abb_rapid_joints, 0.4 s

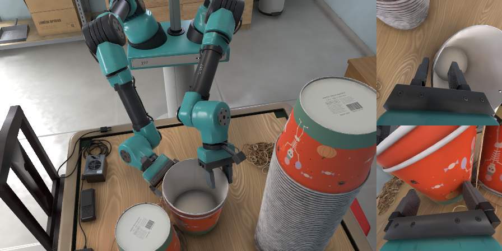R joints -1 69 81 -54 -46 -156, 873 -58 65, 70 69 -17, 66 -72 -23, 94. L joints -15 69 55 -48 38 -118, 914 63 139, 53 5 -85, 29 -95 13, 43. Camera 1432 -46 937, -68 4 -73, 9 99 -4
T_ROB_R: MoveAbsJ [-1.0,68.8,81.3,-54.3,-45.7,-155.6], vmax, fine, tool0;
T_ROB_R: g_MoveTo 94.0;
T_ROB_L: MoveAbsJ [-15.2,68.9,54.8,-47.9,38.4,-117.8], vmax, fine, tool0;
T_ROB_L: g_MoveTo 43.0;

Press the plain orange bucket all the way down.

T_ROB_R: MoveAbsJ [-1.0,68.9,81.0,-54.4,-45.6,-155.4], vmax, fine, tool0;
T_ROB_L: MoveAbsJ [-14.7,69.9,55.5,-49.5,36.9,-116.1], vmax, fine, tool0;
